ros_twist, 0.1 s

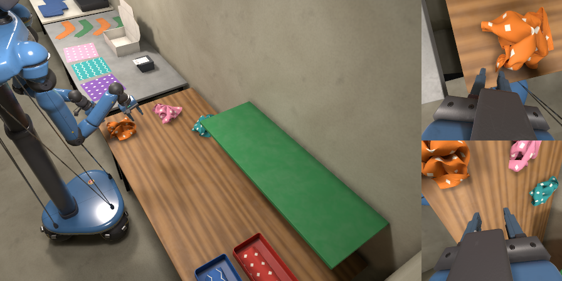R 456 -165 218, 34 1 -94, 94 0 34, 52. L 301 92 68, 47 -13 -87, -37 -93 -5, 28. Base. Camera 126 -1480 1348, 38 59 -72, 85 -52 2

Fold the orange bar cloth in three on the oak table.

right_twist: {linear: {x: 0.000, y: 0.000, z: 0.000}, angular: {x: 0.00, y: 0.00, z: 0.00}}
right_gripper: {position: 0.052}
left_twist: {linear: {x: -0.042, y: -0.017, z: -0.051}, angular: {x: -0.17, y: -0.03, z: 0.20}}
left_gripper: {position: 0.028}
cmd_vel: {linear: {x: 0.000, y: 0.000}, angular: {z: 0.00}}
